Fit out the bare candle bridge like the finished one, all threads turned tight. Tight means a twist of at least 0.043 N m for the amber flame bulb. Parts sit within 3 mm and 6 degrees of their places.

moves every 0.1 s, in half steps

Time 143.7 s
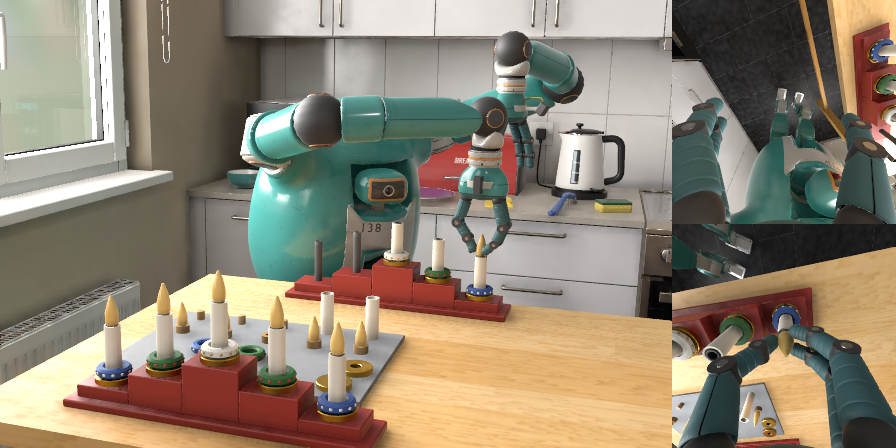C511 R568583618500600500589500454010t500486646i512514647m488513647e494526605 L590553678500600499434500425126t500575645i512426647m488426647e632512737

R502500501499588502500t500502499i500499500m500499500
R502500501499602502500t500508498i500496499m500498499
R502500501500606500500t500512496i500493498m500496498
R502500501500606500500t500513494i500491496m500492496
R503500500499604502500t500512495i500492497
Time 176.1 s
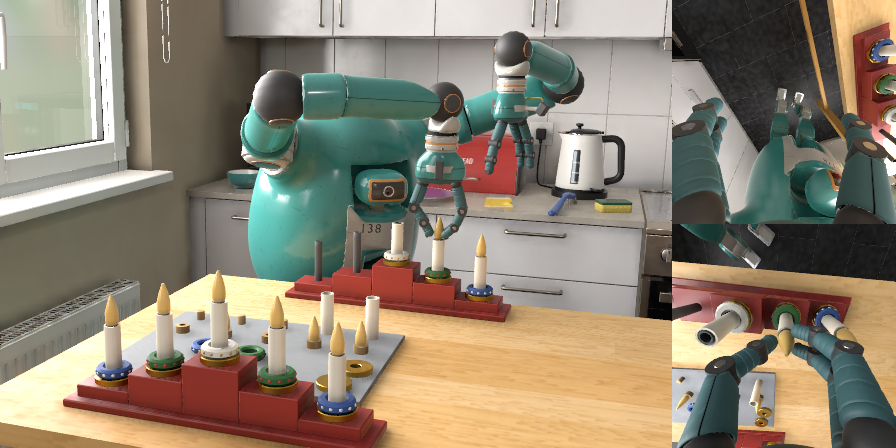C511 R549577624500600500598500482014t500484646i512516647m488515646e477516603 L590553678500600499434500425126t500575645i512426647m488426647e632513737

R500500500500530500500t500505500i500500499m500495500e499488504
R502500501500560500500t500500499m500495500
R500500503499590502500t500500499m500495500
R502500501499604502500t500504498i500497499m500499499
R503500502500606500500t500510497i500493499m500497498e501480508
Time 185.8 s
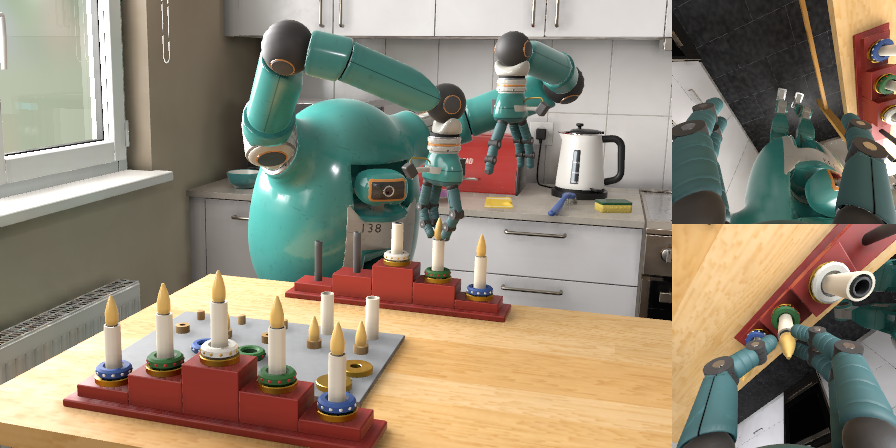C511 R550577624500600500452500588013t500485645i512515646m488515646e479495615 L590553678500600499434500425126t500575645i512426647m488426647e632513737

R498500499500524500500t500504500i500501500m500496500
R498500499499526502500t500504500m500501500
R500500500500524500500t500499500i500499500m500499500
R500500500500530500500t500503499i500495499m500496499
R498500499500536500500t500507496i500492497m500492497
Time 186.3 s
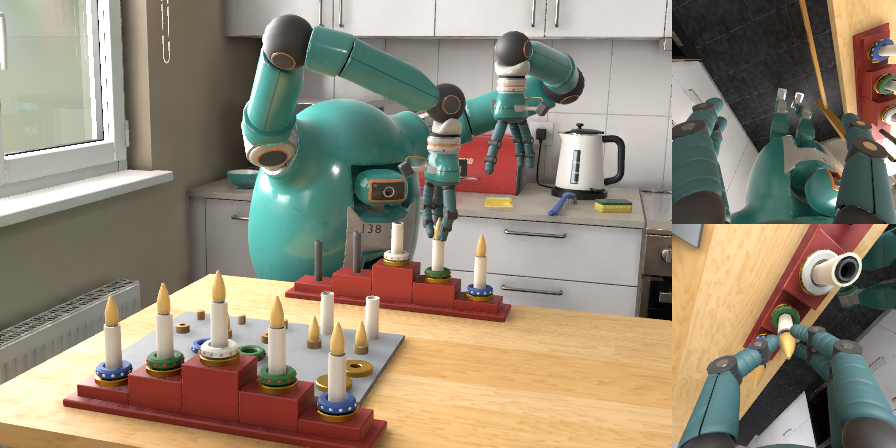C511 R549577624500600500475500597011t500487645i512514647m488514647e480493617 L590553678500600499434500425126t500575645i512426647m488426647e632513737

R500500500499534502500t500507497i500493498m500493498
R500500500499530502500t500507497
R500498500500524500500
R500498500500518500500i500494498m500494498
R500500500500510500500
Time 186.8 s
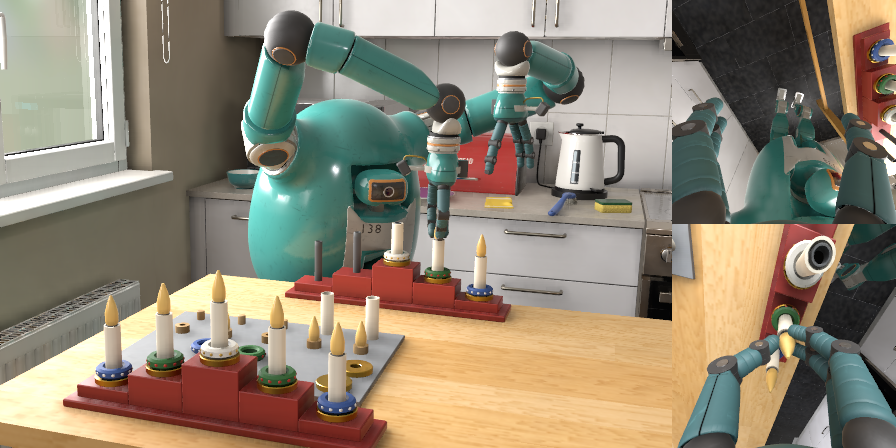C511 R549577624500600500500500600008t500488645i512512646m488513646e481491618 L590553678500600499434500425126t500575645i512426647m488426647e632513737

hold
Rt500508497i500494498m500493497
Rt500509496i500493497m500492497
R500500500500502500500t500512495i500491496m500490496
Rt500513494i500490496
R500498500500506500500m500489496
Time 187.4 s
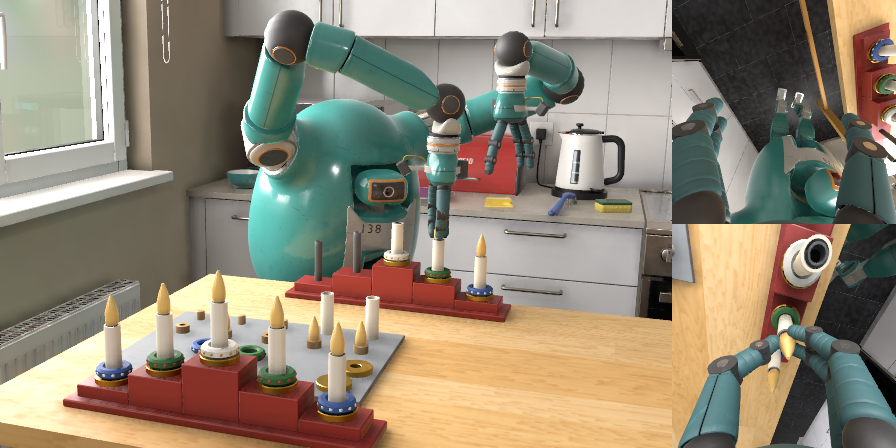C511 R549577624500600500504500600007t500488645i512512646m488513646e480491618 L590553678500600499434500425126t500575645i512426647m488426647e632513737

R500498500500520500500
R500500500500534500500i500490496
R500500500500534500500
R500498500500530500500
R500498500500524500500
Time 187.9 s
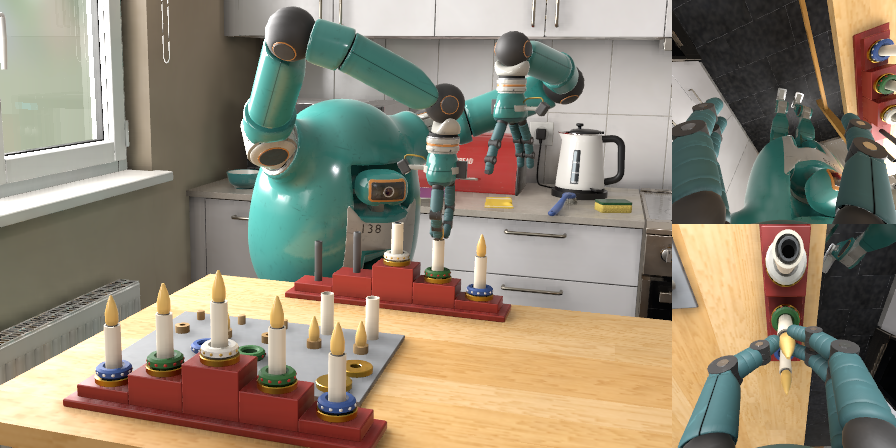C511 R549577624500600500528500596006t500488644i512511646m488512646e481489619 L590553678500600499434500425126t500575645i512426647m488426647e632513737

R500498500499518502500
R500498500499512502500
hold
hold
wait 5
R503496500t500506497i500495498m500495498
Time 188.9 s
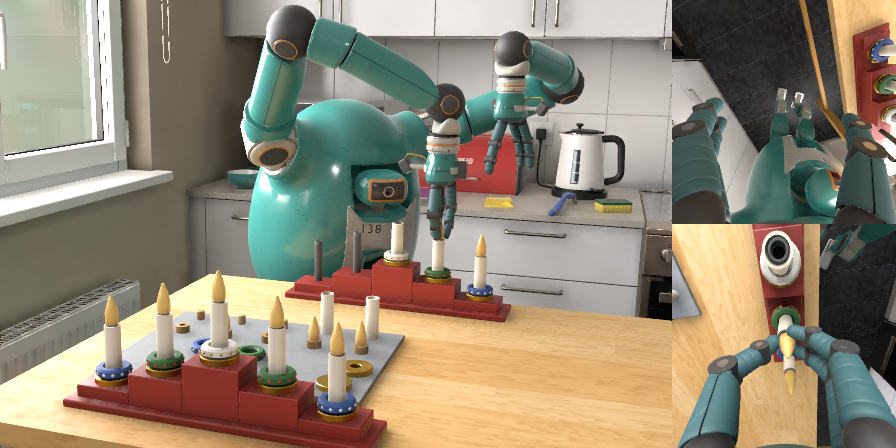C511 R549577624499600500537501593006t500488644i512511646m488512646e481488620 L590553678500600499434500425126t500575645i512426647m488426647e632513737

R503490500t500499500i500499500m500499500
R501474498500500497500t500498500i500502500m500501500
R498456499500498497500t500498500i500503500m500502500
R488442493501490498500t500497500i500503499m500504500
R474442485501478498500t500492500i500508500m500509500
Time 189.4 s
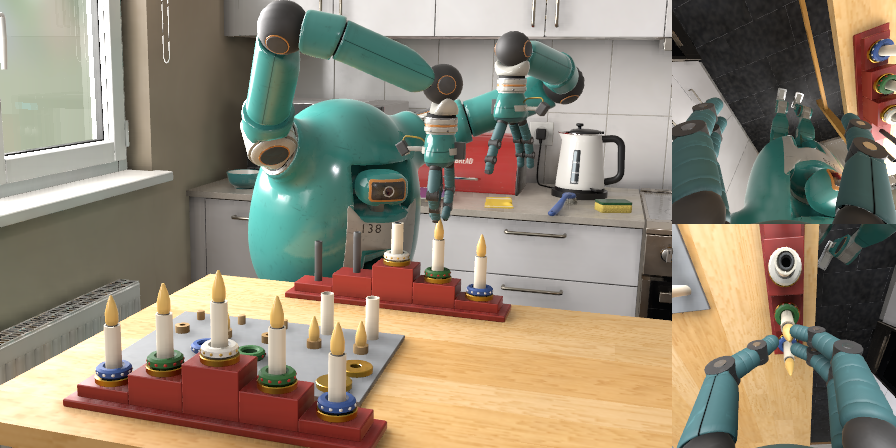C511 R547567622501600500532500595013t500485645i512515646m488515647e477486621 L590553678500600499434500425126t500575645i512426647m488426647e632513737

R449456474500458500500t500489501i500510500m500510500e438498493
R428476463500440500500e419512484
R409492454500426500500i500505500m500505500e403526479
R397502447500416500500t500497500e396540479
R395500446500412500500
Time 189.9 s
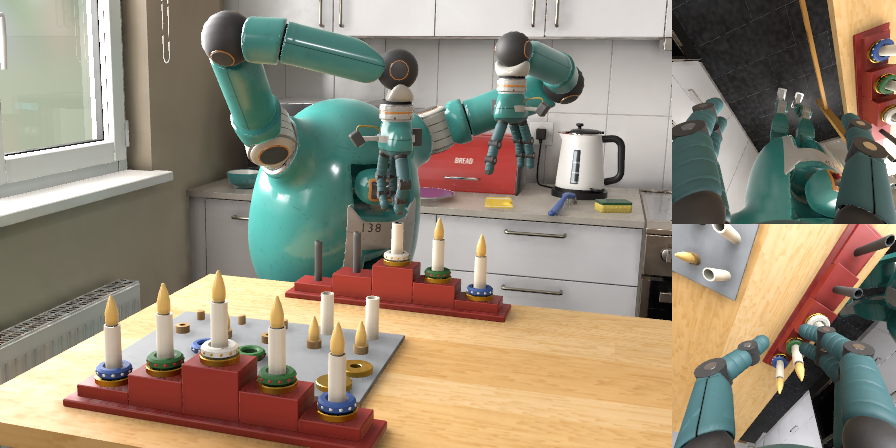C511 R524562611501600500467500595033t500475645i512524646m488525647e453491617 L590553678500600499434500425126t500575645i512426647m488426647e632513737

R397504447500412500500
R397510447500410500500
R397510447500410500500
R395514446499412502500
R398516446499412502500
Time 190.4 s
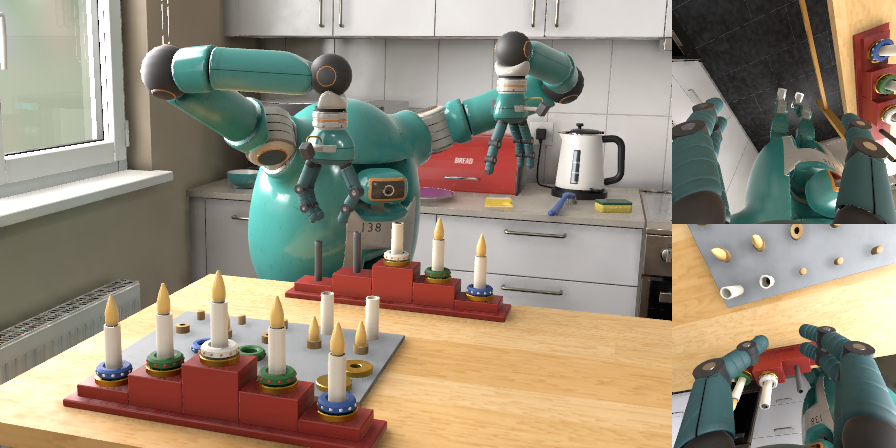C511 R496565596500600501408500539034t500474645i512524646m488525647e426506618 L590554678500600499434500425126t500575645i512426647m488426647e632512737

R398520446500412500500
R397526447500412500500
R398536449498412499500
R403544449498414499500
R414552455500424500500
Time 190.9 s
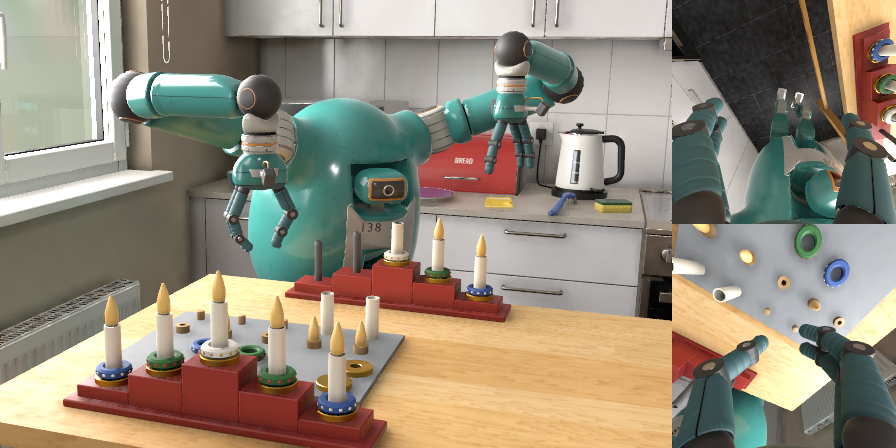C511 R468575582500600501408501460034t500474645i512524646m488525647e409518626 L590553678500600499434500425126t500575645i512426647m488426647e632512737

R428560463500436500500
R444568471499452502500
R462572481499466502500
R480562490498480499500
R494544495498492499500
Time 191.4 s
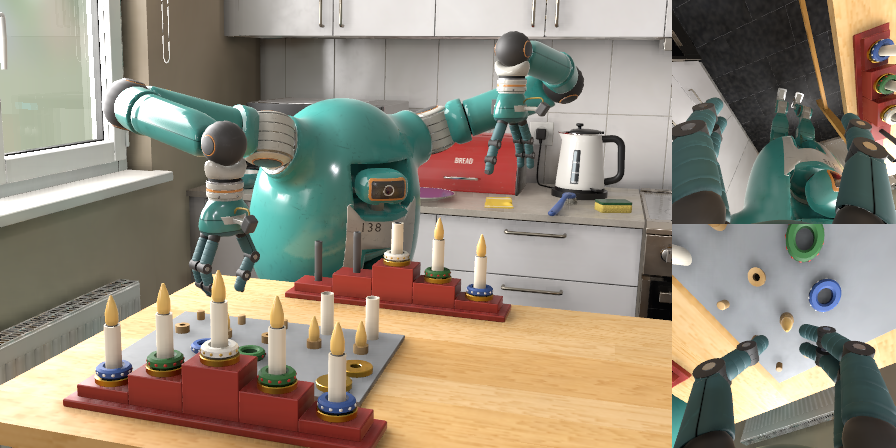C511 R456593576500600501427500432034t500474645i512524646m488525647e405521629 L590553678500600499434500425126t500575645i512426647m488426647e632512737

R498522499
hold
hold
hold
R503510500t500505500i500496500m500495500
R503520500
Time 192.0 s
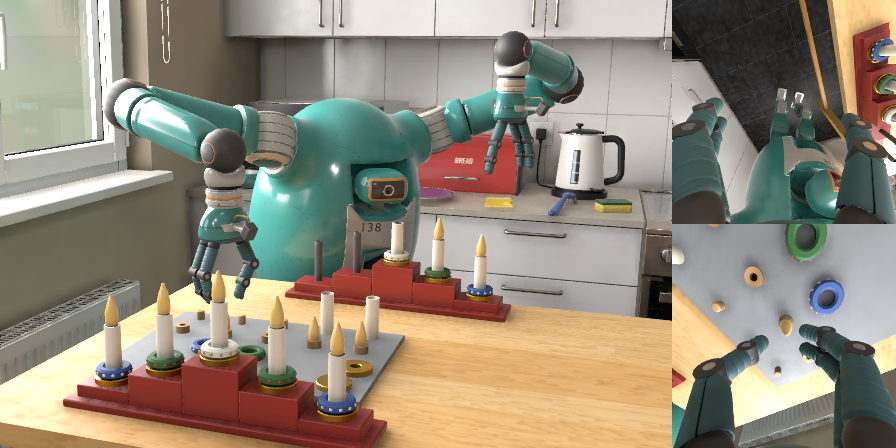C511 R456595576500600500427500431032t500475645i512524646m488524647e406521628 L590553678500600499434500425126t500575645i512426647m488426647e632512737

R500530500i500496500m500495500
R500534500t500505500i500496500m500495500
R500532500t500505500i500496500m500495500
R500526500i500496500m500495500
R500518500t500505500i500496500m500495500
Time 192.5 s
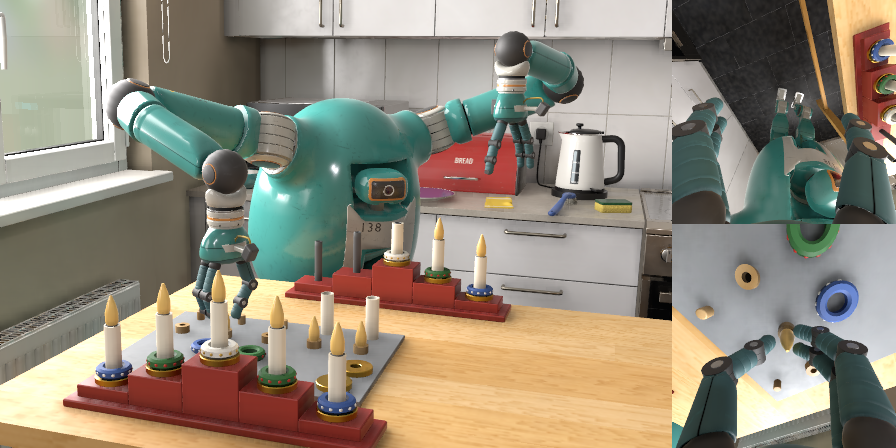C511 R457603576500600500427500431018t500482645i512518646m488517647e407521627 L590553678500600499434500425126t500575645i512426647m488426647e632512737

R500510500t500504500i500496500m500495500
Rt500504500i500496500m500495500
Rt500505500i500496500m500499500
Rt500499500i500496500
Ri500496500
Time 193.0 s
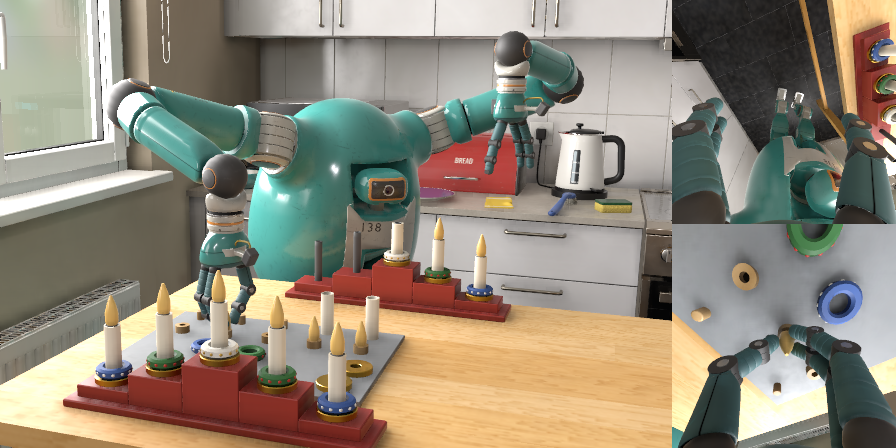C511 R457605576500600500427500431010t500486646i512513647m488514647e408521626 L590553678500600499434500425126t500575645i512426647m488426647e632512737

Rt500503499i500499500m500496499
Rt500508498i500498499m500494498
Rt500507498i500500499m500496499
Rt500505499i500499499
R500502500i500498499m500495499
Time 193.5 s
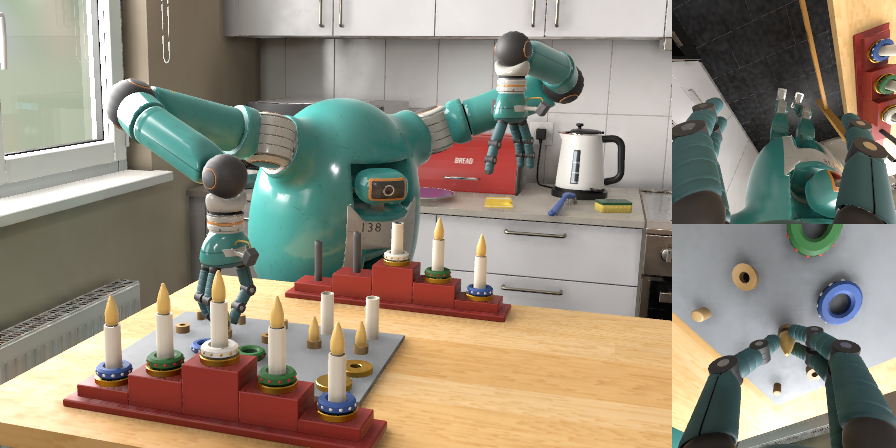C511 R457605576500600500427500431009t500487646i512513646m488514647e408521626 L590553678500600499434500425126t500575645i512426647m488426647e632512737

Ri500497499m500495498
hold
Rt500504498
hold
hold
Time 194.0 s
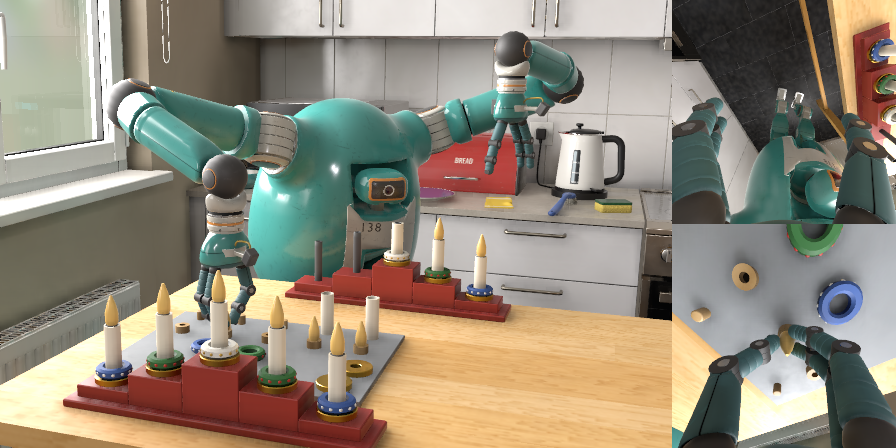C511 R457605576500600500427500431009t500488645i512513646m488514647e408521626 L590554678500600499434500425126t500575645i512426647m488426647e632512737

R500488500
R500472500
R505448504500496500500
R511430508500488500500i500497499
R524420518500478500500m500494498
